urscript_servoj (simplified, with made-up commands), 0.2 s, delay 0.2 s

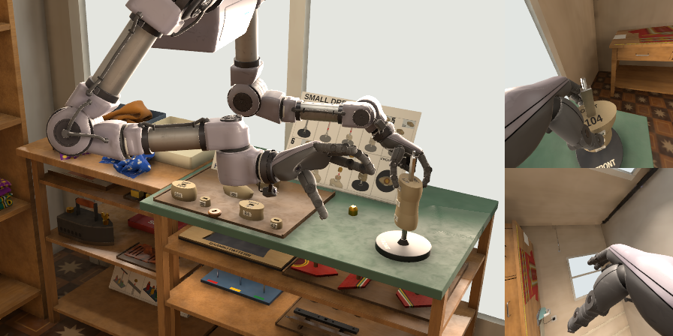R joints -40 14 138 97 17 -132, 381 -298 401, 80 -52 -32, 58 49 65, 96, tips 15 -12 123, 26 105 124, 5 106 125, -16 106 122, -40 102 103. L joints -7 6 99 12 -48 30, 475 270 194, 17 -40 -90, -92 -39 0, 59, tips 15 -10 125, 24 -83 125, 5 -84 126, -12 -43 55, -28 -39 51. Torso joints 711. Base. Camera 526 -1415 896, -26 89 -38, 96 28 2
right: servoj([-0.6989, 0.2487, 2.4107, 1.6898, 0.3018, -2.3069])
right: rq_move(0)
right: set_thumb([0.015, -0.012, 0.123])
right: set_index([0.026, 0.105, 0.124])
right: set_middle([0.005, 0.106, 0.125])
right: set_ring([-0.016, 0.106, 0.122])
right: set_little([-0.040, 0.102, 0.103])
left: servoj([-0.1189, 0.1081, 1.7209, 0.2126, -0.8370, 0.5316])
left: rq_move(99)
left: set_thumb([0.015, -0.010, 0.125])
left: set_index([0.024, -0.083, 0.125])
left: set_middle([0.005, -0.084, 0.126])
left: set_ring([-0.012, -0.043, 0.055])
left: set_little([-0.028, -0.039, 0.051])
set_torso([0.711])
set_base([0.000, 0.000, 0.0000])

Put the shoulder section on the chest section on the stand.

left: rq_move(67)
left: set_thumb([0.015, -0.004, 0.125])
left: set_index([0.025, -0.090, 0.125])
left: set_middle([0.005, -0.089, 0.126])
left: set_ring([-0.012, -0.041, 0.064])
left: set_little([-0.027, -0.038, 0.058])
